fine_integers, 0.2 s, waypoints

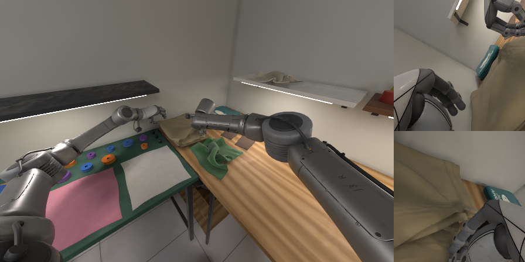R 792 172 49, 0 0 -100, 97 23 0, 0, tips 17 42 134, 24 56 135, 6 58 135, -11 53 131. L 786 439 107, 64 4 -77, -63 60 -49, 45, tips 13 -20 134, 25 -81 135, 7 -81 136, -11 -82 131. Base. Head 15 33. Camera 141 26 497, 81 22 -55, 26 -97 0
79219,17219,4887,-19456,-24586,-12,0,1722,4236,13388,2440,5612,13473,644,5817,13471,-1134,5347,13106,78643,43889,10659,-11231,22149,-3483,4524,1350,-1981,13437,2463,-8112,13542,674,-8138,13554,-1125,-8160,13148,0,0,0,2609,5748

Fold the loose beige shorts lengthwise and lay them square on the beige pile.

79841,16756,4561,-19480,-24599,9,0,1667,4365,13406,2468,5745,13450,599,5846,13490,-1135,5340,13107,78680,43901,10617,-11230,22154,-3476,4509,1399,-1988,13442,2445,-8205,13528,662,-8195,13520,-1121,-8137,13105,2,-1,-2,2601,5754
